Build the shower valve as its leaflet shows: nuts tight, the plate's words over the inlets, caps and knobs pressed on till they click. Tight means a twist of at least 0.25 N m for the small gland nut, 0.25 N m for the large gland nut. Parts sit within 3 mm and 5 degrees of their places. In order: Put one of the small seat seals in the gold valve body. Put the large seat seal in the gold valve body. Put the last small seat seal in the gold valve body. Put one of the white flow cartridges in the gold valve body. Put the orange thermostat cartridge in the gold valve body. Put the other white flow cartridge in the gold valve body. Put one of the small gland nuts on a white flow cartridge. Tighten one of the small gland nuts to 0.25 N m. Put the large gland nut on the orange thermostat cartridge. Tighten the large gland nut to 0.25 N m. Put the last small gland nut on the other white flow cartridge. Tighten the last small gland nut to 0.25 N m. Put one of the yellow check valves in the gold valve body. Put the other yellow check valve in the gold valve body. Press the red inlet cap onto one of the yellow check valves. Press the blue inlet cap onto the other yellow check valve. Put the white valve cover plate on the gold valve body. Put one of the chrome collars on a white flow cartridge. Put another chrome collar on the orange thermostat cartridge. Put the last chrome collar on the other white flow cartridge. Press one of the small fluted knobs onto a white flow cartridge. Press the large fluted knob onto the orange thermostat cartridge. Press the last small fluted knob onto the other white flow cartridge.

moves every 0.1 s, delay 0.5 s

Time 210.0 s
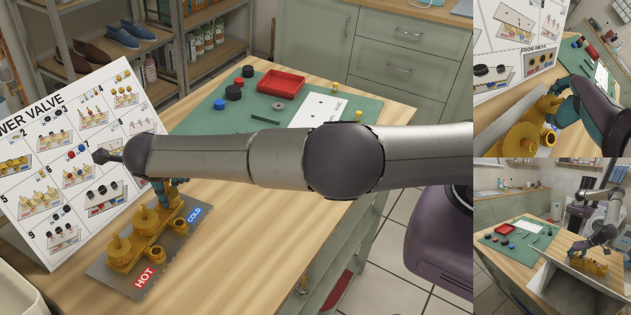C540 R461667416499600500514500599039t509519624i525571625m506574626r490543556l478542551e534584348

hold
Rt514533490i497486496m499484495
R503498500t507514498i499494499m500493498
Rt500499500i500501500m500501500
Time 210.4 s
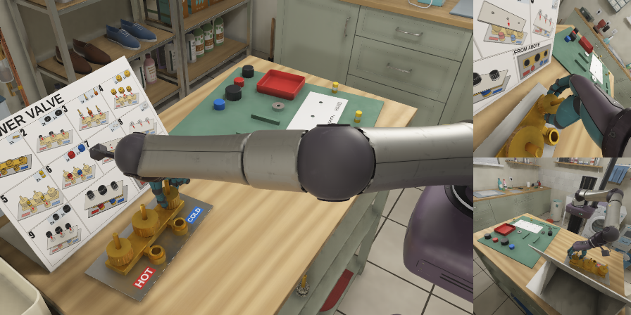C540 R461667416499600500528500596039t509519624i525571625m506574625r490543556l478542551e532587350

R503496500t500497500i500503500m500503500
R503488500t500496500i500505500m500505500
R502480500500501499500t502491500i499512500m500511500r500499504l501498502
R501481499t504492500i499509500m500507500l500499503
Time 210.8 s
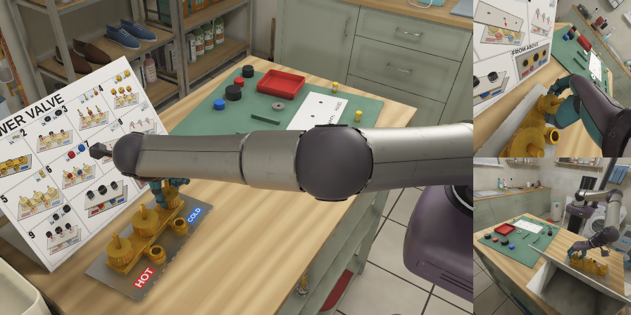C540 R461667416499600500530500595039t510518624i525571625m506574625r490543556l478542551e532587351

Rt504496500r500498507l501498505
Rt503501500
R502499500r500501503
Rr500500502l500500502
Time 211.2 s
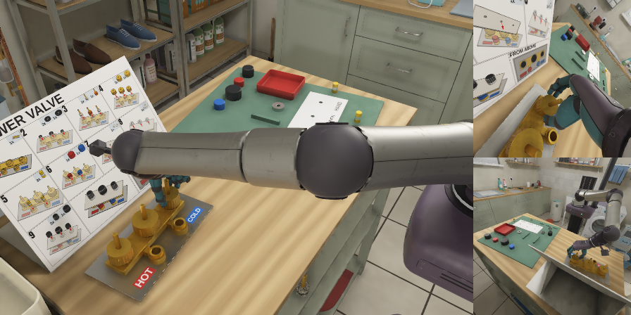C540 R461664416500600500531500595048t510514624i525575625m506578626r490543556l478542551e532586351

R502496500t501507500i500494500m500494500r500499503l500500503
R501482500t501513500i500488500m500488500
R503465501i500488500m500488500
R511452507t500503500i500497500m500499499
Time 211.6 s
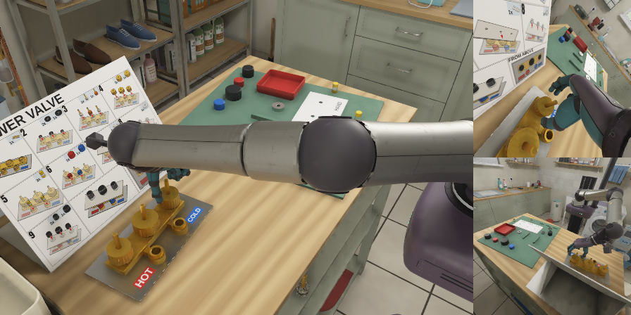C540 R461661416500600500532500595059t514509624i524583625m506583626r490541563l479539556e532584351

R523450514t500508499i499496500m500496499r500500499l501500499e514468494
R537465524t500502500i500497500m500497500r500501500l501500500e516468491
R548483532t500503500e516472491
R555498537500499500500t500505499i500497499m500498499e515475493
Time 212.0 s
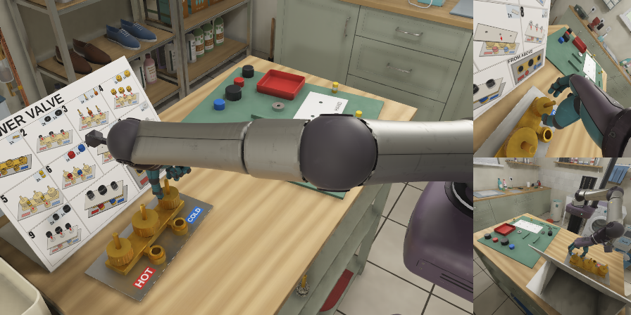C540 R461658416500600500532500595043t515518624i524575625m506575626r490540566l478539559e532584351

R557504539t501518495i499491498m500492497r500500497l500500498
R556506540t500503500i500499500m500498500r500499500l500499500
R555507542t501506499i499496500m500495500r500500498l500500499
R553507544t499490503i500505501m500504502r500500502l500500502
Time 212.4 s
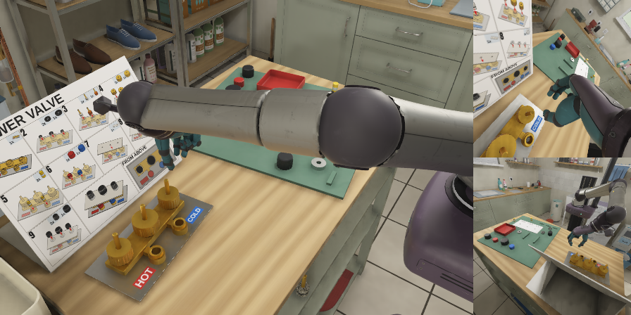C540 R471643423500600500532500595031t515524624i524569625m506570625r490540566l479539559e538570349

R552507546r500500501l500500501
R549507548500499500500
R548507550
R546507551
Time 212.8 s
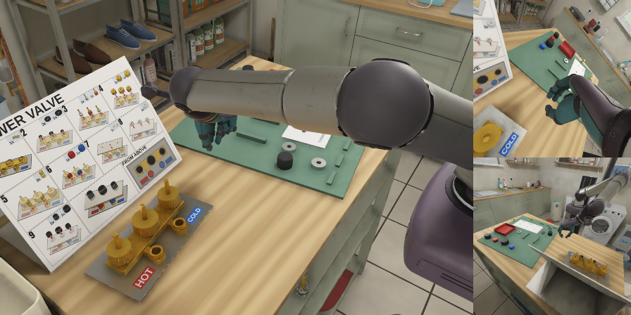C540 R488644435500600500531500595017t515533622i523565624m506565624r490540565l479539558e542564349

R545507552
R544507552
R544507553
R544507553501499500500
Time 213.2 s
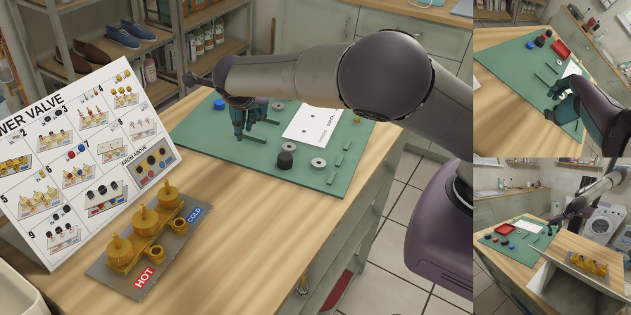C540 R507648453500600500530500595028t515526624i523568625m506569625r490540566l478539559e543557358

R544507553
R544507553
R544507553
R544507553
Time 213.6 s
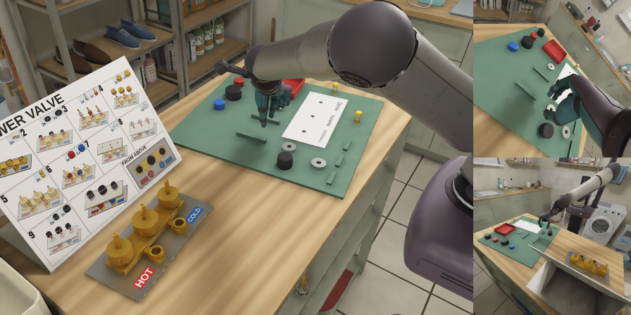C540 R520650469500600500530500595029t515525624i523569625m506569625r490540566l478539559e542555368

R543507553500499500500
R544507553
R543507553
R544507552
